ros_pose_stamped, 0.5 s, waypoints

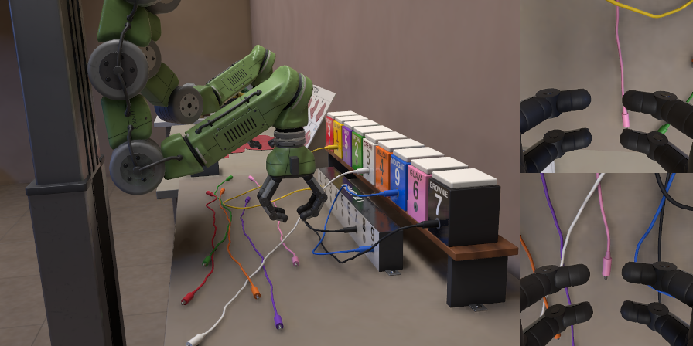R 329 -182 88, 0 0 -100, 100 -3 0, 23, tips 18 -20 130, 18 20 131, -18 19 131, -18 -20 131. L 362 399 117, 0 -1 -100, -100 -1 0, 23, tips 18 19 131, 18 -20 131, -18 -20 131, -18 20 131. Base. Camera 137 -1213 447, 12 96 -24, 99 -14 -5
right_pose: {position: {x: 0.3286, y: -0.1816, z: 0.0884}, orientation: {x: -0.716, y: -0.698, z: 0.001, w: 0.001}}
right_gripper: {position: 0.0234}
right_thumb: {thumb_x: 0.0179, thumb_y: -0.0197, thumb_z: 0.1301}
right_index: {index_x: 0.0184, index_y: 0.0198, index_z: 0.1306}
right_middle: {middle_x: -0.0184, middle_y: 0.0194, middle_z: 0.1310}
right_ring: {ring_x: -0.0184, ring_y: -0.0196, ring_z: 0.1309}
left_pose: {position: {x: 0.3619, y: 0.3989, z: 0.1166}, orientation: {x: 0.712, y: -0.702, z: 0.003, w: 0.001}}
left_gripper: {position: 0.0231}
left_thumb: {thumb_x: 0.0182, thumb_y: 0.0193, thumb_z: 0.1309}
left_index: {index_x: 0.0184, index_y: -0.0198, index_z: 0.1307}
left_middle: {middle_x: -0.0184, middle_y: -0.0196, middle_z: 0.1305}
left_ring: {ring_x: -0.0184, ring_y: 0.0196, ring_z: 0.1307}
base: {forward: 0.0000, left: 0.0000, turn_left: 0.000}

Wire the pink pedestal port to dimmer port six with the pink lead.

right_pose: {position: {x: 0.3287, y: -0.1809, z: 0.0842}, orientation: {x: -0.717, y: -0.697, z: 0.001, w: 0.001}}
right_thumb: {thumb_x: 0.0179, thumb_y: -0.0199, thumb_z: 0.1305}
right_index: {index_x: 0.0184, index_y: 0.0199, index_z: 0.1305}
right_middle: {middle_x: -0.0184, middle_y: 0.0195, middle_z: 0.1310}
right_ring: {ring_x: -0.0184, ring_y: -0.0203, ring_z: 0.1314}
left_pose: {position: {x: 0.3403, y: 0.4361, z: 0.0827}, orientation: {x: 0.839, y: -0.544, z: 0.002, w: 0.000}}
left_gripper: {position: 0.0235}
left_thumb: {thumb_x: 0.0186, thumb_y: 0.0201, thumb_z: 0.1314}
left_index: {index_x: 0.0184, index_y: -0.0204, index_z: 0.1303}
left_middle: {middle_x: -0.0184, middle_y: -0.0200, middle_z: 0.1311}
left_ring: {ring_x: -0.0184, ring_y: 0.0195, ring_z: 0.1305}
base: {forward: -0.0002, left: 0.0000, turn_left: 0.000}
